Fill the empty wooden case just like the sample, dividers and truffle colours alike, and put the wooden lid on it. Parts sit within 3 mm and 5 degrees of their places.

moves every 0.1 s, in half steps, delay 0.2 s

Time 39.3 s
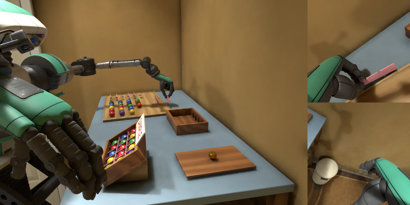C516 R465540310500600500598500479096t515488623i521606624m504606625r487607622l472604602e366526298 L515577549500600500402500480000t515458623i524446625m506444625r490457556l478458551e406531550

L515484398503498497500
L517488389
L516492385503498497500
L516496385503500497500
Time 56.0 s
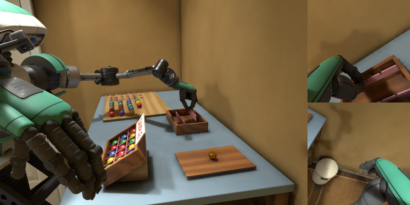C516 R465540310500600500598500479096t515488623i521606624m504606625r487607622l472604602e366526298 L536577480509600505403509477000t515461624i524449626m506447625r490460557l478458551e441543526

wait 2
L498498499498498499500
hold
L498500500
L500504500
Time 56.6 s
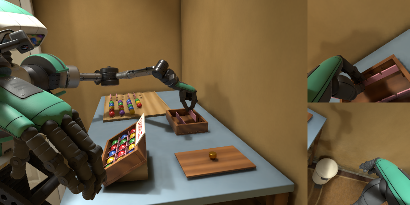C516 R465540310500600500598500479096t515488623i521606624m504606625r487607622l472604602e366526298 L535577480509600504403510476000t515461624i524449626m506447625r490460557l478458551e441543526

L500506500
L500508500
L500508498
L499508496
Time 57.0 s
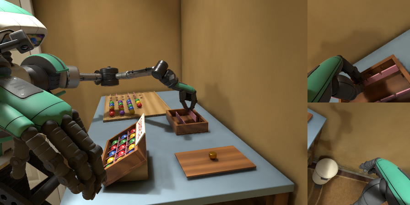C516 R465540310500600500598500479096t515488623i521606624m504606625r487607622l472604602e366526298 L536578480509600504403510476000t515461624i524449626m506447625r490460557l478458551e441543526

L501504496
L501502496
L500502498
L498502500
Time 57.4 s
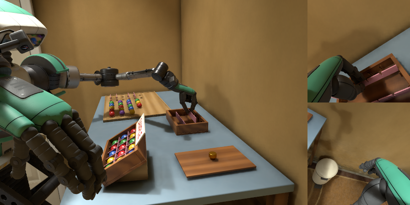C516 R465540310500600500598500479096t515488623i521606624m504606625r487607622l472604602e366526298 L536579479509600504403510476000t515461624i524449626m506447625r490460557l478458551e441544526

L498504500
L500508500498500500500
L500510502496500499500
L500512502494502499500
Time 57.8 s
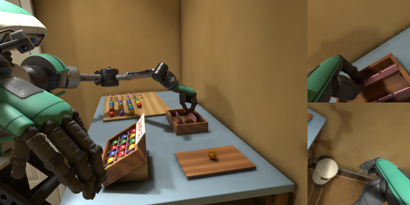C516 R465540310500600500598500479096t515488623i521606624m504606625r487607622l472604602e366526298 L535580479509600504403510476000t515461624i524449626m506447625r490460557l478458551e441544526

L500512500494502499500
L500512500
L500510500e497496505
L498510500
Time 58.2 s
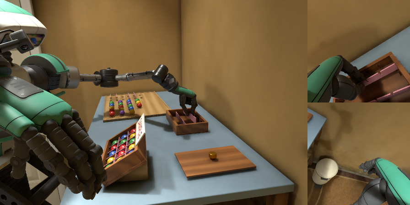C516 R465540310500600500598500479096t515488623i521606624m504606625r487607622l472604602e366526298 L536582479509600500403509476000t515461624i524449626m506447625r490460557l478458551e440545527

L500510500
L500514500
L500500500500500500500
L500498500
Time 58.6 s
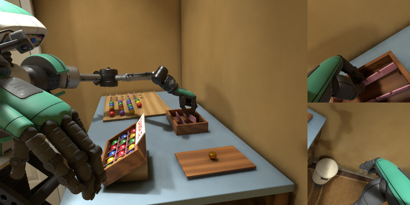C516 R465540310500600500598500479096t515488623i521606624m504606625r487607622l472604602e366527298 L536584479510600499403510476000t515460624i524449626m506447625r490460557l478458551e440545528

hold
hold
hold
hold
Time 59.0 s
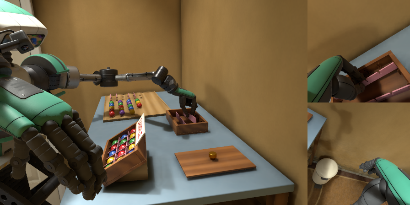C516 R465540310500600500598500479096t515488623i521606624m504606625r487607622l472604602e366527298 L535583480510600499403509476000t515460624i524449626m506446625r490460557l478458551e440545528

Lt501496499i499505499m500502500r500500509l501503509
Lt502483493i497511495m499508496r500500507l501503507
Lt504471486i495517492m499514492r500499502l501501503
Lt505466482i494518491m499515490r500500497l501500498
Li495516492m499514492r500500497
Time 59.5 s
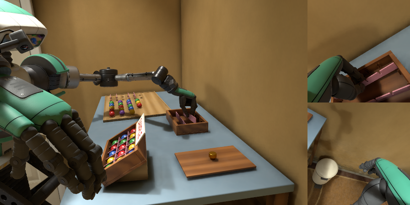C516 R465540310500600500598500479096t515488623i521606624m504606625r487607622l472604602e366527298 L536583480510600499403509476000t514460624i524450625m506448625r490460563l479461557e440545528

L498502500r500500497l500500498
L498504500502500501500i494517492l500500498
L500506500r500499497l500499498
L500508500504500501500
